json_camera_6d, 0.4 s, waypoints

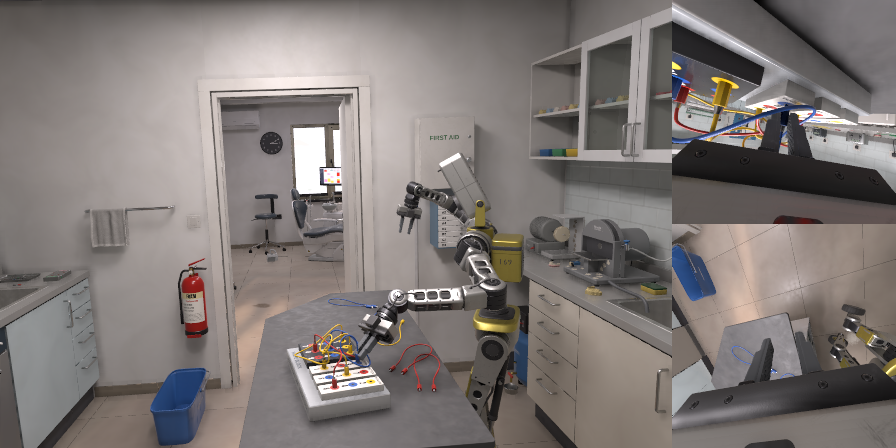R 331 33 2305, -19 95 24, 98 18 6, 32. L 69 380 1399, -60 67 -44, 65 9 -75, 11. Base. Camera 679, -4 -99 -15
{"right": {"position": [0.331, 0.033, 2.305], "rotation": [-0.012, -0.250, 0.968, 0.982, 0.179, 0.058], "gripper": 0.032}, "left": {"position": [0.069, 0.380, 1.399], "rotation": [0.467, 0.736, 0.491, 0.650, 0.091, -0.754], "gripper": 0.011}, "base": [0.000, 0.000, 0.000]}

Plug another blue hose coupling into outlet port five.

{"right": {"position": [0.330, 0.033, 2.305], "rotation": [-0.012, -0.251, 0.968, 0.982, 0.177, 0.058], "gripper": 0.032}, "left": {"position": [0.072, 0.406, 1.405], "rotation": [0.478, 0.722, 0.501, 0.651, 0.092, -0.753], "gripper": 0.000}, "base": [0.000, 0.000, -0.001]}
